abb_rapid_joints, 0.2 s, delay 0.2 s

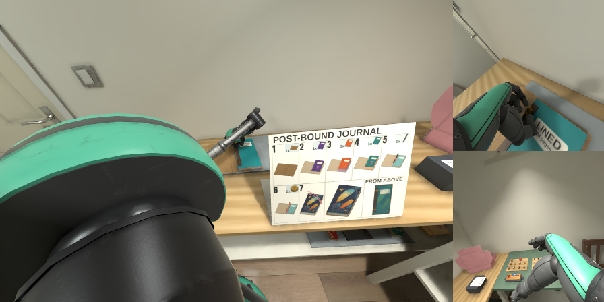R joints 84 118 -32 118 101 -59 72, 381 -427 568, 67 43 -60, 67 -71 24, 96, tips 15 -12 123, 21 106 124, 4 106 125, -13 107 122, -28 104 102. L joints 26 41 0 74 -2 -106 111, 428 607 27, 9 13 -99, 60 -80 -6, 9, tips 17 -30 106, 18 -65 108, 6 -44 74, -10 -41 66, -22 -40 60. Torso joints 269. Base. Head 58 38. Camera 89 73 531, 36 67 -65, 84 -53 -8
T_ROB_R: MoveAbsJ [83.5,118.0,-31.7,118.5,101.5,-59.2,72.4], vmax, fine, tool0;
T_ROB_R: g_MoveTo 96.0;
T_ROB_R: Set_thumb [14.9,-12.0,123.1];
T_ROB_R: Set_index [21.1,105.6,124.2];
T_ROB_R: Set_middle [3.9,106.3,125.3];
T_ROB_R: Set_ring [-12.5,106.7,121.6];
T_ROB_R: Set_little [-28.1,104.4,102.2];
T_ROB_L: MoveAbsJ [25.8,41.0,-0.5,74.0,-2.4,-106.3,110.5], vmax, fine, tool0;
T_ROB_L: g_MoveTo 9.5;
T_ROB_L: Set_thumb [17.3,-29.7,106.1];
T_ROB_L: Set_index [18.0,-64.8,108.1];
T_ROB_L: Set_middle [6.0,-43.5,73.9];
T_ROB_L: Set_ring [-9.9,-40.5,66.0];
T_ROB_L: Set_little [-21.7,-39.5,59.7];
Set_torso [269.0];
Set_base [0.0,0.0,0.0];
Set_head [57.9,38.0];

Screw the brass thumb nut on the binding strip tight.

T_ROB_L: MoveAbsJ [26.1,41.0,-0.6,73.6,-2.5,-106.8,110.5], vmax, fine, tool0;
T_ROB_L: g_MoveTo 7.6;
T_ROB_L: Set_thumb [17.3,-31.6,106.1];
T_ROB_L: Set_index [18.0,-61.8,108.1];
T_ROB_L: Set_middle [5.7,-43.5,73.2];
T_ROB_L: Set_ring [-9.9,-40.5,66.1];
T_ROB_L: Set_little [-21.6,-39.5,59.7];
Set_head [57.8,37.9];
